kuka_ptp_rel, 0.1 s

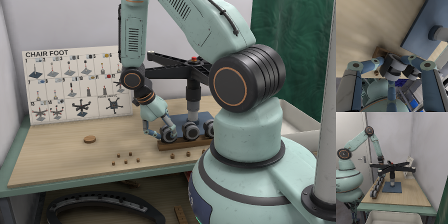R joints 60 40 124 -48 29 166, 73 -380 76, -42 -12 -90, -91 5 42, 45, tips 0 -29 146, 28 15 146, -28 15 146. Torso joints 310. Base. Camera 294 576 581, -21 -89 -40, -97 24 -2

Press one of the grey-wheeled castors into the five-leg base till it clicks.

GRIP(30.4)
